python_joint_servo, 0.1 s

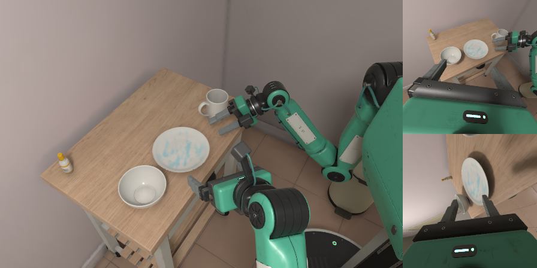R joints -3 3 23 139 -149 81 70, 498 -331 984, 85 17 -50, -49 -10 -87, 59. L joints 64 28 -48 125 -116 75 12, 520 -24 1178, 39 -71 -58, -91 -40 -13, 110. Torso joints 673. Camera 561 339 1743, -1 -64 -77, -100 1 0
right.servo_j([-0.054, 0.048, 0.401, 2.421, -2.595, 1.420, 1.216])
right.gripper.move(0.059)
left.servo_j([1.113, 0.487, -0.845, 2.180, -2.030, 1.314, 0.215])
left.gripper.move(0.110)
torso.move(0.673)

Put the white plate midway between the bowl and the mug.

right.servo_j([0.086, 0.099, 0.382, 2.447, -2.613, 1.570, 1.307])
right.gripper.move(0.099)
left.servo_j([1.114, 0.487, -0.845, 2.182, -2.030, 1.315, 0.216])
